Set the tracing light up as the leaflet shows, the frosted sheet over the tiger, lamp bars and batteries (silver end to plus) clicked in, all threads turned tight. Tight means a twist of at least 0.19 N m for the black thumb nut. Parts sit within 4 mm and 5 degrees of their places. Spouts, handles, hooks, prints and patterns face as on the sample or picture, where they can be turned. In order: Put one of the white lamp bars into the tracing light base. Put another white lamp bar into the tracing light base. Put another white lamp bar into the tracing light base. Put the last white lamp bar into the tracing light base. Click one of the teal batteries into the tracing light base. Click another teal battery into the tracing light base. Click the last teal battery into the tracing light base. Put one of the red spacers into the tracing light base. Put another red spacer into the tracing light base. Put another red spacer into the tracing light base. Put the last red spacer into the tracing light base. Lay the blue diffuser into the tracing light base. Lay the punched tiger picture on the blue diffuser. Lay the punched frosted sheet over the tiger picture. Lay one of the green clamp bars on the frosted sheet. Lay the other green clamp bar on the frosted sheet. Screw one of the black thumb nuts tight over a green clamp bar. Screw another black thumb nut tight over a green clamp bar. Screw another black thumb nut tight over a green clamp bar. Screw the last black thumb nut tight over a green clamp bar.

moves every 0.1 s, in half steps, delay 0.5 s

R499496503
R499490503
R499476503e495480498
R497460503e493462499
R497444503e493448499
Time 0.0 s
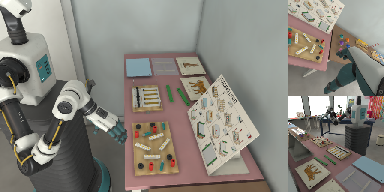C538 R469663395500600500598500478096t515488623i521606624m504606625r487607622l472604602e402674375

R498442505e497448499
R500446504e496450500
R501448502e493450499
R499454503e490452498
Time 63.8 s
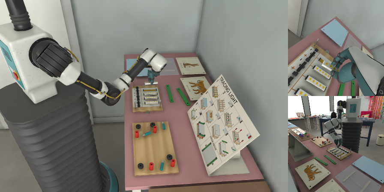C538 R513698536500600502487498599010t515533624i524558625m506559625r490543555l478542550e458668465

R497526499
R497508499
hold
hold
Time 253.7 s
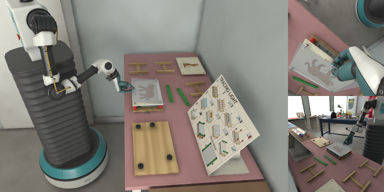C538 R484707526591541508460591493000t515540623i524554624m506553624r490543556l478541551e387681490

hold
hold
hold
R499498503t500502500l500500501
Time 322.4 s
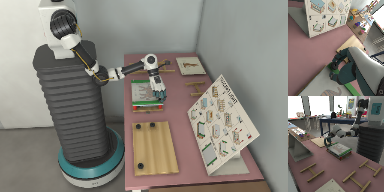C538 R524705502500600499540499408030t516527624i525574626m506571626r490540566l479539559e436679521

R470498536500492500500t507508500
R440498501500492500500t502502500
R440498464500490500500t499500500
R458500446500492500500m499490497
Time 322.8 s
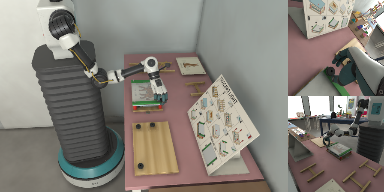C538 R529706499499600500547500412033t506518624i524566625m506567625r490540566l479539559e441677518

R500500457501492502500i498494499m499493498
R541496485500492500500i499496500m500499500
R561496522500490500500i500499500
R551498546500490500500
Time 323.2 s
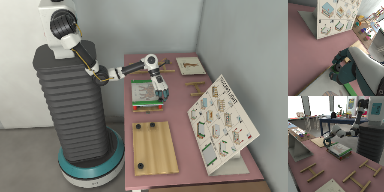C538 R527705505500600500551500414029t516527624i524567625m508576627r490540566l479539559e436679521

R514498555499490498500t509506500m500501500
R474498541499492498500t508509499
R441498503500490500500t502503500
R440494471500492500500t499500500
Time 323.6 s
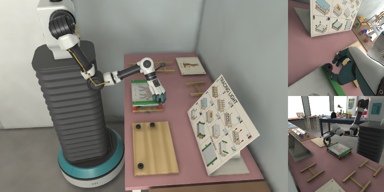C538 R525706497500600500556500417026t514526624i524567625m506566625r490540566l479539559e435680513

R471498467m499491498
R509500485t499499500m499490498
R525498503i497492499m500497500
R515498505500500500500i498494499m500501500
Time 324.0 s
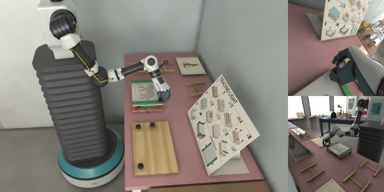C538 R528706506500600500563500422027t516527624i524567625m507572626r490540566l479539559e434680519

Ri499498500m500502500
Ri501501500
R498496501
R494496490500498500500
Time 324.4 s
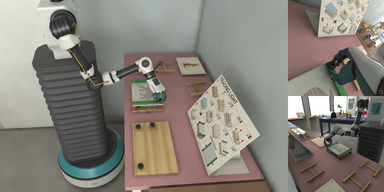C538 R524706501500600500565500424027t515527624i525570626m506567625r490540566l479539559e432681515

R487496469500494500500
R498496468500490500500
R528496499500490500500
R540496540500490500500
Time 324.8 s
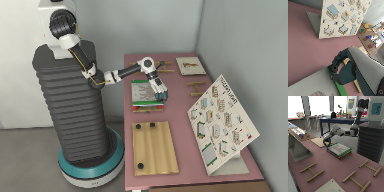C538 R526706501500600500565500424025t515526624i523566625m506567625r490540566l479539559e433681515

R525496565500490500500
R495496556499492498500t509509500
R462498522499492498500t505507499
R447500481500490500500t501502500
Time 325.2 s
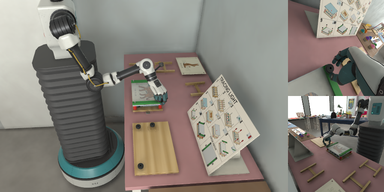C538 R526706496500600500568500427027t514525624i524567625m506567625r490540566l479539559e433681510

R451500449501490502500t500499500
R477500445501492502500t499498500m499490498
R516500461501492502500i498494499m500493498
R548496500500492500500i498495499m500499500
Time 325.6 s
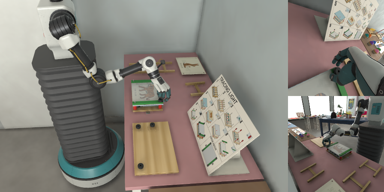C538 R529705505499600500572500431027t514525624i524567625m506567625r490540566l479539559e435680517

R555496540500490500500i499499500
R530498561500490500500
R493498561501490497500t509506500
R461498527499492498500t507509500
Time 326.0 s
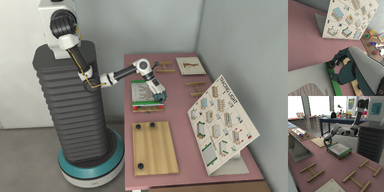C538 R523706497500600500577500436027t515526624i524569625m506567625r490540566l479539559e429682507

R442498481500492500500t502503500
R458498446500490500500t499500500
R485500433499492503500m498490498
R516500455499492503500t499499500m499490497
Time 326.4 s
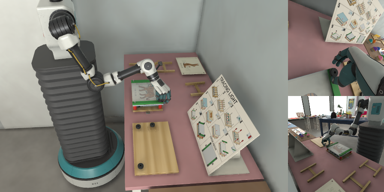C538 R530706504500600500581500441029t513523624i523567625m506567625r490540566l479539559e433681514

R543496500500492500500i499495499m500498499
R544498544500490500500i500499500m500501500
R526498569500490500500
R497496560500490500500t508505500
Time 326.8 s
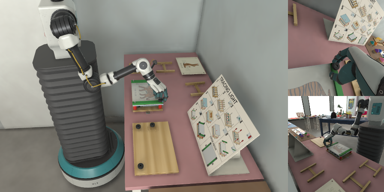C538 R524705502501600500584499446031t516527624i525572626m507574627r490540566l479539559e427683509

R463496526499492498500t508508499
R447498481500492500500t502502500
R456498445500490500500
R484500435501490502500t499499500m499492498
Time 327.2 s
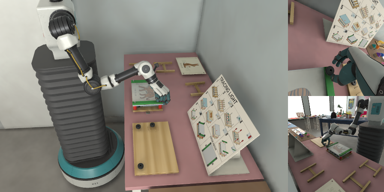C538 R529706500499600500588501452032t507520624i523567625m506567625r490540566l479539559e432681509

R519502451499492503500m499490498
R542498496500492500500i499493499m500497500
R546496544500492500500i500498499m501500500
R519496568500490500500m500501500
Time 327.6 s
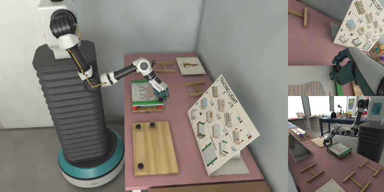C538 R526706506501600500590499457029t516527624i523567625m507574627r490540566l479539559e427683510

R486496566499490498500t506504500i500501500m500501500
R463496530499490498500t508509500
R450500479500492500500t502503500
R468498444500492500500
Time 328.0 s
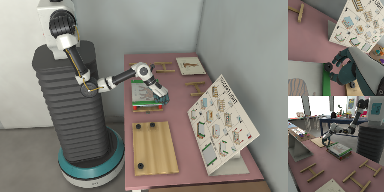C538 R528706497500600500593500464026t513525624i524567625m506566625r490540566l479539559e430681502

R494500427501492502500
R518500449499492503500m499489497
R538498493500492500500i498494499m500496499
R539496542500490500500i500498500m500499500
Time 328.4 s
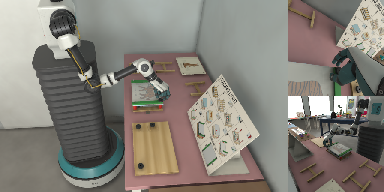C538 R527706507500600499595500469026t515526624i524567625m506567625r490540566l479539559e428683508

R521496571500490500500m500501500
R491496567500490500500i500501500
R463496537501492497500t511508500m500501500
R451498486500492500500t504504500
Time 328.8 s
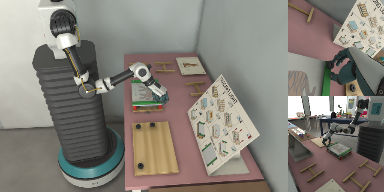C538 R526706496500600500597500476025t516527624i524568625m506566625r490540566l479539559e427681495

R463498442500490500500t500501500
R489498442
R512502478m498489498
R520502507i497494499m499492498
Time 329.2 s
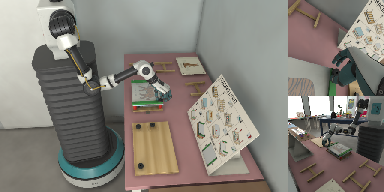C538 R528706506500600500598500483027t514525625i524567625m506567625r490540566l479539559e427682504

R514498518500500500500i498493499m500498499
Ri500498500m500501500
hold
hold
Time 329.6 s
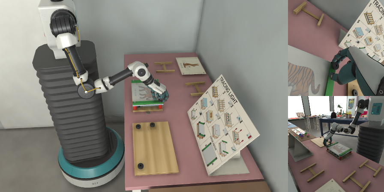C538 R524706501501600500599499489031t515527624i526573626m507573626r490540566l479539559e423681493

Rt500505500i500495500m500496500
hold
Rt500505500i500495500m500495500
Rt500502500i500499500m500499500
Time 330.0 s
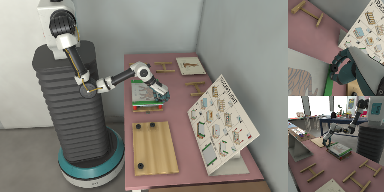C538 R526706501500600500599500488025t515527624i523566625m506567625r490540566l479539559e426681496

Rt501511497i499495498m500496498r500500499l500500499
Rt502521493i498490496m499492496r500500497l500500497
R498496501500502500500t503527490i498487496m499489495
R500496500500516500500i498487496r500500497
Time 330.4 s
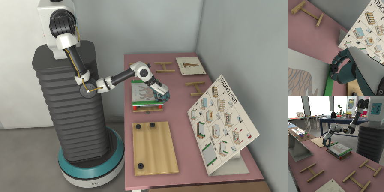C538 R526706501500600500599500488020t515529625i524564626m506564625r490540566l479539559e426681496

R502494499498532501500m500488496r500500497l501501498
R500494500498542501500l501501498
R500494500497546499500m500488495r500500497l501501498
R499496498499546498500r500501497l500500498
R497496499500546500500t508526490l500500498
R497496499500544500500
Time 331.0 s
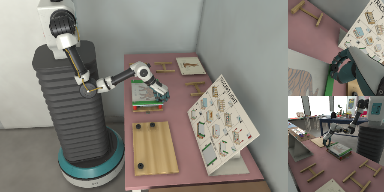C538 R526706501500600500598500482017t514531624i524563625m506563625r490540563l479539556e427682499

R497496499498546501500r500501498l500501498
R498494501498546501500
R496494502498546501500t510526490r500501498
R496496500500544500500
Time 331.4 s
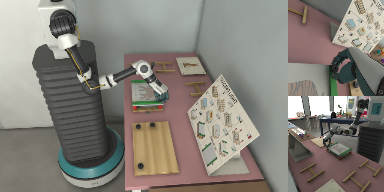C538 R527706501500600500591500458017t511531624i524562625m507564625r490540560l479540554e428682505

R496496500500546500500t512526490m499486494r500501499
R495496498500546500500
R495496498498546501500
R496496500498546501500
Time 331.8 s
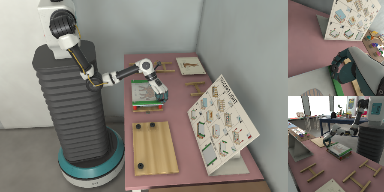C538 R527706501500600500574500433017t511531624i524562625m507564625r490541557l478541552e432681513

R496496500498546501500
R496496500500546500500
R495496498500546500500
R496496500500546500500t512525490i497489496m498485493r499501499
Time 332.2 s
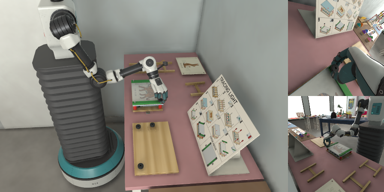C538 R527706502500600500549500413016t512531624i524561625m507565625r490542556l478541551e437679519

R496494500500544500500
R496494500500530500500t514525490
hold
R493494499499506503500
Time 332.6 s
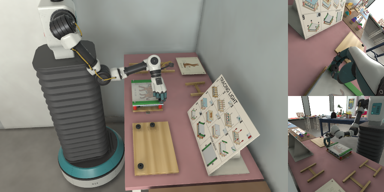C538 R527706502500600500521500402016t512532624i525561625m507565625r490542556l478541551e444675522

hold
Rt515525490i497489496
R494496500500502500500
hold
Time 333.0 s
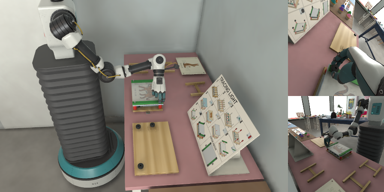C538 R527706502501600500499500400016t511532624i525560625m506564625r490543556l478541551e448673523

hold
R496496500500492500500t508513496i498494498m500493497
R496496500500476500500t499500500i500499500m500499500
R496496500500450500500t500498500i500502500m500502500
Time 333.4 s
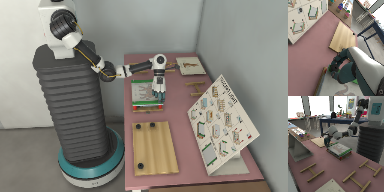C538 R527706501500600500498500400016t512532624i525560625m506564625r490543556l478541551e448672523

R496496500501430502500t500496500i500504500m500504500
R496496500501418502500t501495500i500507500m500506500r500499502l500499502
R498498501500414500500t502496500i499507500r501497503l500499504
R498498501500412500500t502498500i499504500m501500500r500498506l500499503
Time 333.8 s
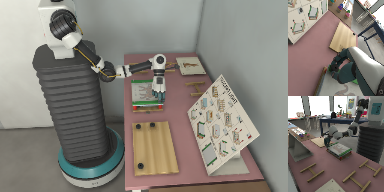C538 R527706501500600500502500400017t513531624i525561625m506564625r490543556l478541551e446673522

R499498503499416498500i499501500r500499504l501499505
R498496501499434498500t501501500
R499496503500452500500r500500502l501499504
R499496503500474500500r500500502l500500502
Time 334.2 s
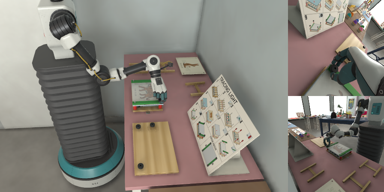C538 R527706501499600500540500408025t513527624i525565625m506568625r490543556l478541551e439678519

Rr500500502l500500502
Rr500500502
Rr500500502
Rr500500502
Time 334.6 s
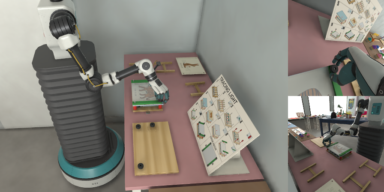C538 R527706501500600499582500442029t514525624i524569625m507568625r490540562l478540557e430682510

Rt500505500i500496500m500495500
hold
Ri500495500m500495500
Rt500499500i500495500m500495500
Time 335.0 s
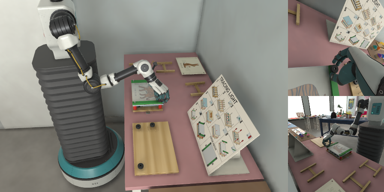C538 R527706501500600499588500452028t515525624i524569625m507568625r490540565l478539560e429682507

Ri500495500m499500500
Ri500495500
Rt501508498i500498499m500496498
Rt502520494i499494497m500490496r500500497l501500498
Rt502521494i498493497
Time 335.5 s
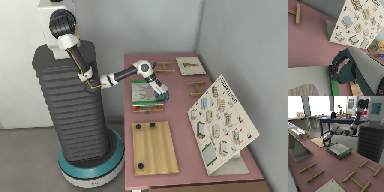C538 R527706501500600499588500452021t515528625i524564625m507564626r490540566l478539560e429682507

Rt502521493i498491497m499490496r500500497l501500497
R498496501500508500500t501522493m499489496r500500497l501500497
R498496501500520500500
R498496501500532500500r500500497l500500498
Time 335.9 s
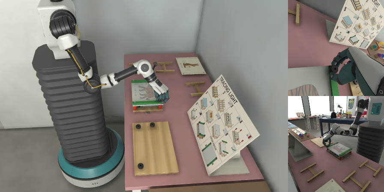C538 R527706501500600499588500452019t515528624i524561625m506562625r490540565l479539559e429682507

R498496501500536500500i498490497r500500497l500500498
R496496500500536500500
R496496500500536500500t505525491i498489496m500487494r500501497l500501498
R496496500500536500500t507528489i498488495m500485493l500501498
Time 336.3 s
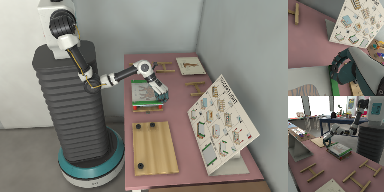C538 R527706501500600500586500449017t515529624i524561625m506562625r490540562l479539556e429682508

R496496500500536500500t508529488i498487495m500484492
R494496500498538501500t509529488r500501499l500501498
R494496500498538501500t511529489
R494496500498538501500m498482492r499501499l500501499
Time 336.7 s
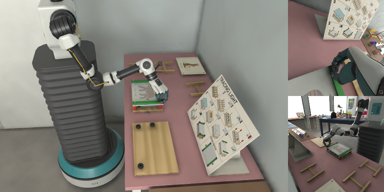C538 R527706501500600500570500429016t511530624i524560625m506563625r490540558l479540553e433681514

R494496500500538500500t514528489r499501499
R493496499500538500500
R493496499500538500500t517528489m497481491r500501500
R493496499501538502500
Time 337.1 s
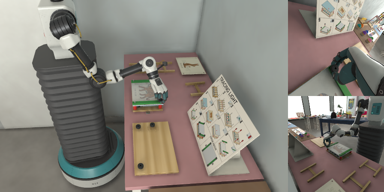C538 R527706501500600500551500414015t509531623i525559624m508564625r490541557l478541551e436679518

R491496499501538502500t519529488
R491496499501540502500
R492496501500538500500
R494496500500532500500
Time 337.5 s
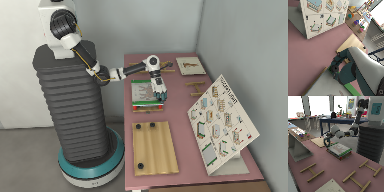C538 R527706501501600500529499404015t507531623i525558624m508564626r490542556l478542551e441677521

Rt519529488i495488495
hold
Rt520530488
hold
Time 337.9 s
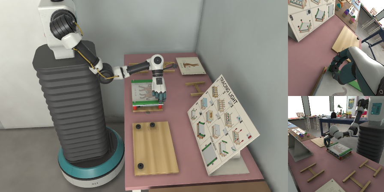C538 R527706501500600500505500400015t509531623i526559624m506563626r490543556l478542551e446674522

R492496501501502502500t515523492i497490496m500486493
R492496501501492502500t506508498i499497499m500495498
R492496501501478502500t500499500i500501500m500501500
R492496501500452500500t500497500i500503500m499503500
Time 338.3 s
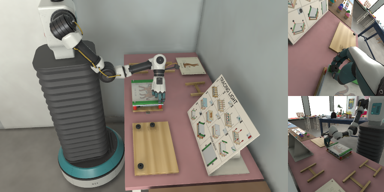C538 R527706501501600500498500400015t509531623i524559625m505563626r490543556l478542551e448673523

R494498500500430500500t500495500i500505500m500505500
R496498500500418500500t503494500i499506500m500505499r500499502l500498504
R497498499498414501500t504497501i499506500m501502500r500498506l500499503
R500498500500412500500t505499501r500499504l501498506
R501498502500416500500i499501500r500499503
